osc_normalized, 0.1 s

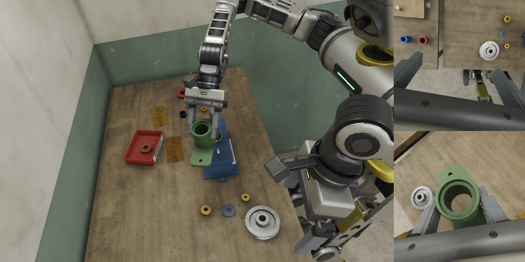R 484 -47 1043, 34 53 -77, 82 -57 -2, 57. L 388 310 1167, 27 -7 -96, -26 -96 0, 110. Base. Camera 542 541 1648, -5 -70 -71, -97 21 -14

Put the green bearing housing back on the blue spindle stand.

[-0.049, -0.112, 0.076, 0.032, -0.010, 0.098, 0.16, 0.000, 0.000, 0.000, 0.000, 0.000, 0.000, -1.00, 0.000, 0.000, 0.000]
